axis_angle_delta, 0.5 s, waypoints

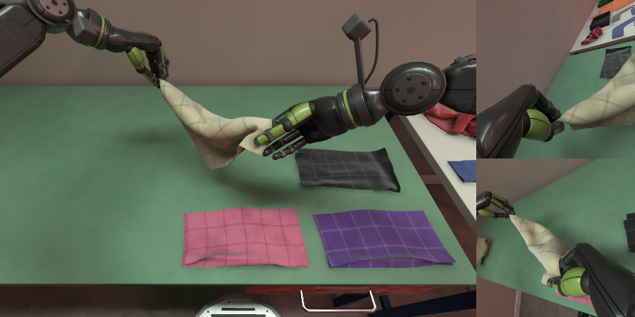R 380 -39 1104, -36 87 -33, 78 8 -63, 0, tips 15 40 125, 21 52 126, 4 49 127, -13 47 122, -28 49 109. L 588 186 1087, -1 -24 -97, -64 75 -17, 0, tips 14 -36 125, 21 -49 125, 4 -49 126, -13 -47 122, -27 -49 110. Base. Head 0 52. Camera 99 1 1403, 62 0 -79, 0 -100 0

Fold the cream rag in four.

right position: 1.6 -0.5 3.4; rotation: 0.35 0.89 -0.29 2.5; thumb: 0.2 2.2 -0.8; index: -0.1 -1.2 -0.5; middle: 0.1 -0.8 -0.4; ring: 0.0 0.1 0.0; little: 0.0 0.1 0.0
left position: -0.3 -1.7 -3.9; rotation: 0.66 0.11 0.74 5.2; thumb: 0.3 -2.0 -0.7; index: -0.1 1.0 -0.4; middle: 0.0 0.5 -0.3; ring: 0.0 -0.1 0.0; little: 0.0 0.0 0.0
base: 0.0 0.0 0.0
head: -0.1 0.0
